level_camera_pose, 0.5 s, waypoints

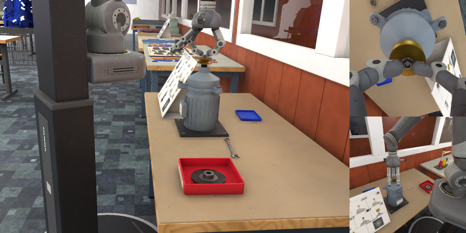R 127 173 1356, 0 100 0, -92 0 40, 13, tips 0 -19 158, 30 124 157, 0 17 160, -30 125 157. Base. Camera 488, 1 31 95, 100 -4 0
R532543589500600500408500540013t500500500i500500500m500500500r500500500 B500500500

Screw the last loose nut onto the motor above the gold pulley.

R532543589500600500408500540000t500503499i500499501m500493499r500499501
